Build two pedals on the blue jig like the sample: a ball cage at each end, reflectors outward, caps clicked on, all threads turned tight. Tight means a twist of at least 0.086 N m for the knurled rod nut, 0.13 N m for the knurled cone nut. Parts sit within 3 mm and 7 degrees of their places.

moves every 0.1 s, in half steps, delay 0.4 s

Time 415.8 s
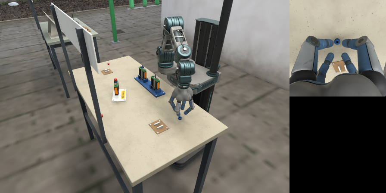C536 R544668447500600500452500412039t500471658i529500658m500529658r471500658e535570510

R500528500
R500514500
hold
hold
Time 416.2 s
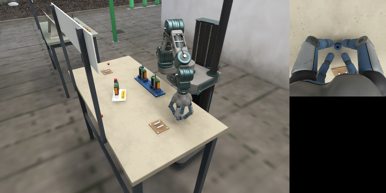C536 R545677447500600500452500412039t500471658i529500658m500529658r471500658e536572507

Rt500505500i495500500m500495500r505500500
hold
Rt500506500i495500500m500495500r505500500
Rt500506500i495500500m500495500r505500500
Rt500506500i495500500m500495500r505500500
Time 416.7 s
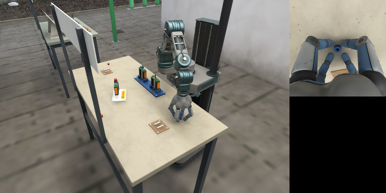C536 R545679447500600500452500412039t500471658i529500658m500529658r471500658e536573506

Rt500506500i495500500m500495500r505500500
Rt500506500i495500500m500495500r505500500
Rt500506500i495500500m500495500r505500500
Rt500501499i498500499m500498499r502500499
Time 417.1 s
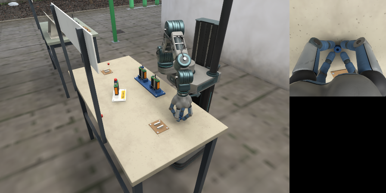C536 R545679447500600500452500412026t500478658i523500658m500523658r477500658e536573506

Rt500504498i494500497m500493497r506500497
Rt500504497m500493496
Rm500494497
hold
hold
